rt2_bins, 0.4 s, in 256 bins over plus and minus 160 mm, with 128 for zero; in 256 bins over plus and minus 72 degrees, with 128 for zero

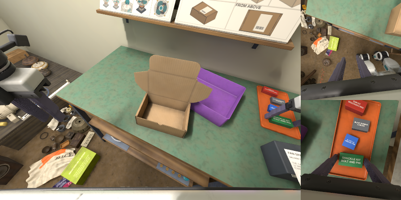R 416 -618 21, 19 -8 -98, -39 -92 0, 99. L 330 302 199, 0 0 -100, 0 -100 0, 39. Base. Head 0 52. Camera 145 0 516, 62 0 -78, 0 -100 0

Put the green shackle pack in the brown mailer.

0 128 128 128 128 128 128 68 128 128 128 128 128 128 176 128 128 128 128 128
